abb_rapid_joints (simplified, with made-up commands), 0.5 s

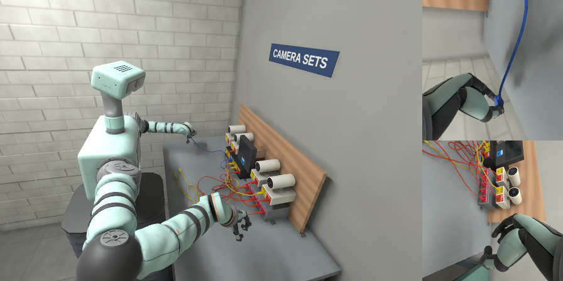R joints 78 108 -88 135 59 -43 33, 421 -360 193, 31 -38 -87, 77 64 0, 11, tips 14 22 91, 15 56 92, 5 36 62. L joints 5 62 -8 108 39 -107 61, 394 570 83, -26 66 -70, -93 -38 0, 5, tips 13 -26 104, 13 -52 105, 6 -37 54. Torso joints 297. Base. Camera 175 -728 779, 25 84 -48, 96 -26 5
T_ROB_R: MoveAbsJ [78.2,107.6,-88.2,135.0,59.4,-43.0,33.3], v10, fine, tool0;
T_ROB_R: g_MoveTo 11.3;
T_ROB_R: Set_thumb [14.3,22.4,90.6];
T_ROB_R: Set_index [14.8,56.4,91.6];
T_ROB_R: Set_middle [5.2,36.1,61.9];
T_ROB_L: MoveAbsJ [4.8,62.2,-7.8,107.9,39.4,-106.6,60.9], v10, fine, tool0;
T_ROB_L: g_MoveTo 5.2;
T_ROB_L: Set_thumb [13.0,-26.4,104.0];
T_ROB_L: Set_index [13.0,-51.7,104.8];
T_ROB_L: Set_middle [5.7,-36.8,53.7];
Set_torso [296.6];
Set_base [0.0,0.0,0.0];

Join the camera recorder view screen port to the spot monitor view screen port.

T_ROB_R: MoveAbsJ [78.0,107.4,-88.3,134.8,59.0,-42.9,33.5], v10, fine, tool0;
T_ROB_R: g_MoveTo 11.0;
T_ROB_R: Set_thumb [15.0,23.1,90.8];
T_ROB_R: Set_index [14.8,56.3,91.6];
T_ROB_R: Set_middle [5.2,36.8,61.3];
T_ROB_L: MoveAbsJ [9.5,62.5,-16.8,122.5,38.4,-101.9,52.0], v300, fine, tool0;
T_ROB_L: g_MoveTo 0.0;
T_ROB_L: Set_thumb [15.8,-52.4,92.5];
T_ROB_L: Set_index [18.0,-27.1,92.6];
T_ROB_L: Set_middle [5.7,-37.7,52.4];
Set_torso [297.7];
Set_base [-0.1,0.0,0.0];
